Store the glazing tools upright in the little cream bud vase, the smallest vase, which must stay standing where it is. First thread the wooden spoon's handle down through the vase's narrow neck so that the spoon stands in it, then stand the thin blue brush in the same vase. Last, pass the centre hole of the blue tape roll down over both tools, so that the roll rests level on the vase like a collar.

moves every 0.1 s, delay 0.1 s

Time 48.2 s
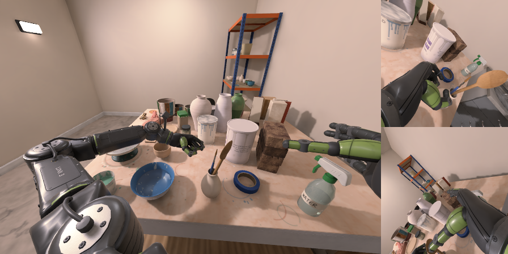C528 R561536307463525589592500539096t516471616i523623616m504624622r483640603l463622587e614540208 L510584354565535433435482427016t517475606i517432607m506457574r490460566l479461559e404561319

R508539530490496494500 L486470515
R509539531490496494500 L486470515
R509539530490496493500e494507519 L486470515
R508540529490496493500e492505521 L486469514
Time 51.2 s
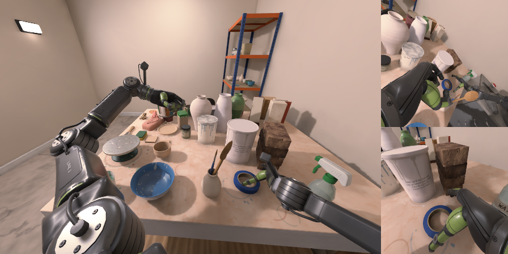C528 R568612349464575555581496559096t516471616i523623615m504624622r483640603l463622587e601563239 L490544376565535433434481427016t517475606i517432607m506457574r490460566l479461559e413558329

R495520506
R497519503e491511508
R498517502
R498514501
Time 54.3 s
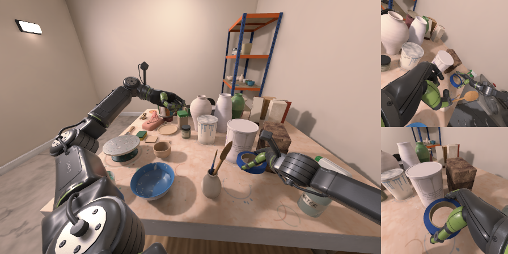C528 R563589350458575551574496567096t515483621i521605625m503603628r483640603l463622587e599549240 L490544375565535433434482427016t517475606i517432607m506457574r490460566l479461559e413558329

R488447492500494500500
R488448492500494500500
R488448491501494501500
R488448491501494501500
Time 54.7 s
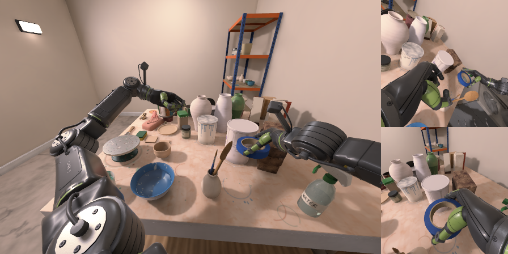C528 R557567347454576547567496574096t513483620i521604625m503603628r483640603l463622587e598537238 L490544375565535433434482427016t517475606i517432607m506457574r490460566l479461559e413558329

R483452488500494500500
R475460483500494500500e491477496
R466475477500494500500
R462489474500494500500
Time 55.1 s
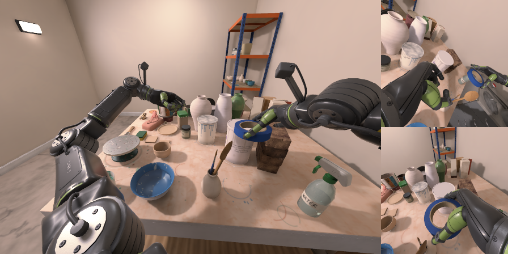C528 R549547342450575543561496579096t513483620i521604625m503603628r483640603l463622587e595528235 L490544375565535433434481427016t517475606i517432607m506457574r490460566l479461559e413558329

R468498478500495500500
R479501484500497500500
R490501491
R497499496
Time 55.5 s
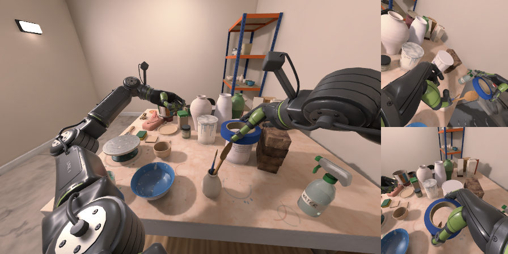C528 R536545334447575539555495583096t513483620i521604625m503603628r483640603l463622587e594524234 L490544375565535433434482427016t517475606i517432607m506457574r490460566l479461559e413558329

hold
R500499499500499500500
hold
hold
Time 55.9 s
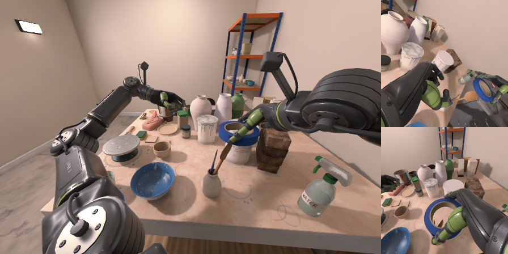C528 R535545333447575539555495584096t513483620i521604625m503603628r483640603l463622587e594523233 L490544375565535433434482427016t517475606i517432607m506457574r490460566l479461559e413558329

hold
R499503499503500503500
R497508499505500507500
R495514499506500510500
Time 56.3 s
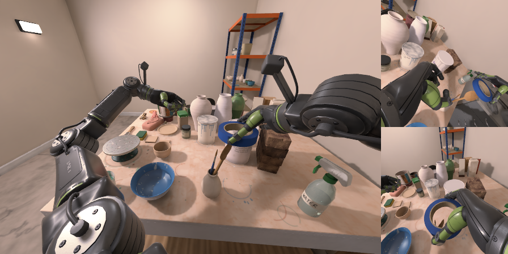C528 R534546333445573540554495584096t513483620i521604625m503603628r483640603l463622587e595524233 L490544375565535433434482427016t517475606i517432607m506457574r490460566l479461559e413558329

R493518500506500511500
R492522502505500510500
R492525505504500507500
R492528506503500505500
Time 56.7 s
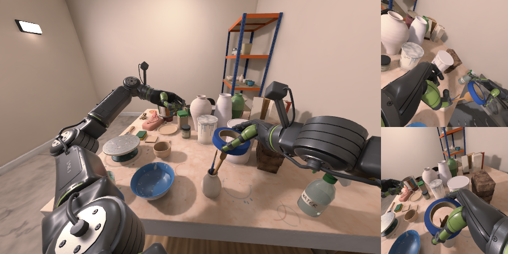C528 R531554335435560546555496583096t512483620i521604625m503603628r483640603l463622587e599533234 L490544375565535433434482427016t517475606i517432607m506457574r490460566l479461559e413558329

R492528506503500504500
R493529504502500503500
R494530501501500502500
R495531499e499523506
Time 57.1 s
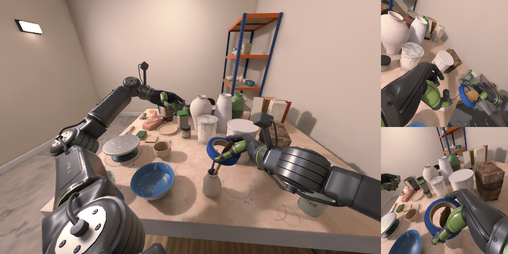C528 R528567338432555548555497583096t512483620i521604625m503603628r483640603l463622587e600545238 L490544375565535433434482427016t517475606i517432607m506457574r490460566l479461559e413558329

R496532498e499524505
R496533497e498524505
R495532497500500499500
R495528499498500496500
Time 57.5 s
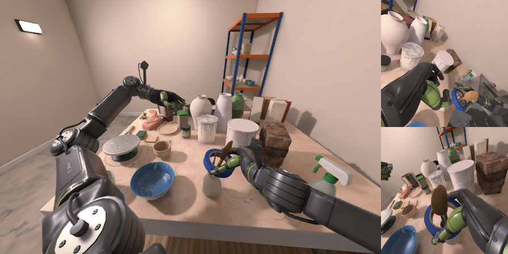C528 R526581337432555548555497583096t512483620i521604625m503603628r483640603l463622587e600555240 L490543375565535433434482427016t517475606i517432607m506457574r490460566l479461559e413558329

R494522501496500493500
R493519502495501491500
R493518502495501490500e487500514
R494516502495500490500e487505513
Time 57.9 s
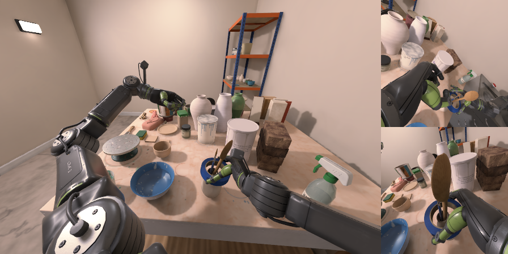C528 R523592338438565545555496583096t512483620i521604625m503603628r483640603l463622587e597558244 L490543375565535433434482427016t517475606i517432607m506457574r490460566l479461559e413558329

R495512501496500492500e488509511
R498507500497500495500e492508507
Re497501503
hold
